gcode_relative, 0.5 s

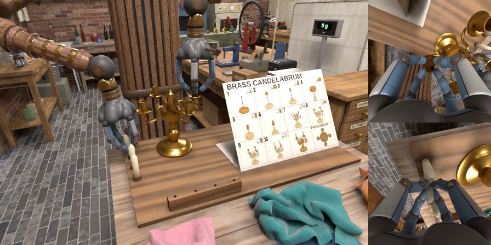R 506 -222 71, 12 14 -98, 80 57 18, 15, tips 0 -18 178, 17 0 179, 0 17 178, -17 0 179. L 475 55 241, 1 -4 -100, 91 -41 3, 33, tips 0 26 179, 26 0 179, 0 -26 179, -27 0 179. Base. Camera 1278 -249 515, -86 27 -44, 32 95 -4

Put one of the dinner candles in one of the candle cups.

T1 G91 G1 X-14.7 Y-18.7 Z94.6 A-1.4 B1.1 C0.0 S0.2
T2 G91 G1 X1.4 Y49.4 Z49.8 A0.2 B0.8 C21.0 S40.2
T2 M100 (thumb) 0.0 3.0 0.0
T2 M100 (index) 3.6 0.1 -0.2
T2 M100 (middle) 0.0 -3.3 0.1
T2 M100 (ring) -3.0 -0.2 0.0
